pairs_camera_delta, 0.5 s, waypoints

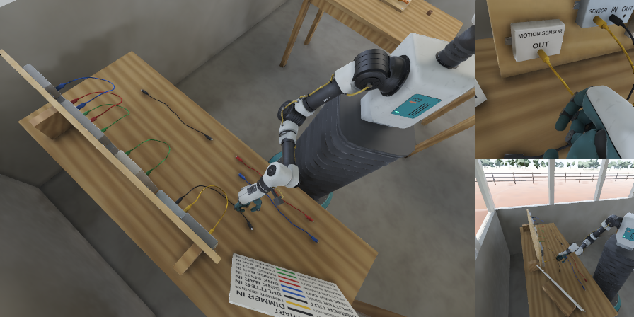R 40 216 923, -1 75 66, -99 6 -9, 13, tips 18 28 107, 17 67 107, 7 44 74, -10 40 66, -21 39 60. Base. Camera 1009, 11 -38 -92

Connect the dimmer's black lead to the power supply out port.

position x=+20 y=+30 z=+20 rotation rx=+1.3 ry=-7.9 rz=-11.8 grip=+1 thumb thumb_x=+0 thumb_y=+0 thumb_z=+0 index index_x=+0 index_y=+1 index_z=+0 middle middle_x=+0 middle_y=+0 middle_z=+0 ring ring_x=+0 ring_y=+0 ring_z=-1 little little_x=+0 little_y=+0 little_z=+0 | base forward=+0 left=+0 turn_left=+0.0
